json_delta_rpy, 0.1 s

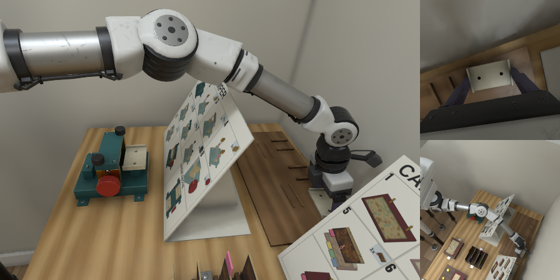R 961 -138 26, 23 -8 -97, -34 -94 0, 89. Base. Camera 490 -391 480, 37 74 -57, 91 -40 7

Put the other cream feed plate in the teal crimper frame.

{"arm": {"position": {"x": -4.8, "y": 2.6, "z": 19.1}, "rotation": {"roll": -0.1, "pitch": -0.2, "yaw": -2.1}, "grip": 0.71}}
